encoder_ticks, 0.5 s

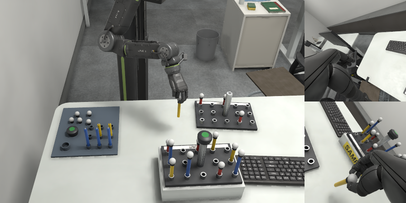R joints -25 20 18 125 8 -75 34, 343 -391 165, -4 4 -100, 81 -59 -5, 14, tips 12 27 104, 20 53 105, 4 53 105, -8 37 47, -18 35 43. L joints 124 3 -99 70 90 -81 67, 565 -67 613, 0 0 -100, -100 0 0, 81, tips 13 10 103, 18 -89 104, 3 -90 105, -11 -90 102, -24 -88 86. Torso joints 862. Base. Camera 677 -1301 957, -35 68 -64, 89 46 1
1762,2277,2253,3471,2135,1195,2433,14,12,27,104,20,53,105,4,53,105,-8,37,47,-18,35,43,3462,2087,926,2848,3076,1127,2810,81,13,10,103,18,-89,104,3,-90,105,-11,-90,102,-24,-88,86,862,0,0,2048

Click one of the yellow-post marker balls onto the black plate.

1946,2267,2081,3315,2098,1224,2391,0,13,38,101,19,47,103,5,47,103,-8,36,47,-18,35,43,3463,2087,927,2850,3077,1126,2812,81,13,10,103,18,-89,104,3,-90,105,-11,-90,102,-24,-88,86,862,0,0,2048
